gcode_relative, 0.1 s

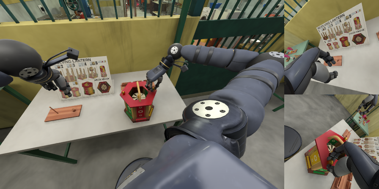R 361 -364 211, 1 0 -100, 31 95 1, 10, tips 14 33 124, 24 57 125, 6 59 125, -10 43 56, -22 42 51. L 526 3 315, 0 0 -100, -100 2 0, 21, tips 15 -29 125, 23 -64 126, 7 -65 126, -10 -41 66, -22 -39 59. Base. Camera 109 -52 610, 49 -44 -75, -66 -75 0

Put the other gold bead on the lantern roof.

T1 G91 G1 X0.0 Y0.0 Z0.0 A0.0 B0.0 C0.0 S0.0
T1 M100 (thumb) -0.6 -3.5 1.5
T1 M100 (index) 0.8 3.3 1.3
T1 M100 (middle) 0.8 2.1 0.9
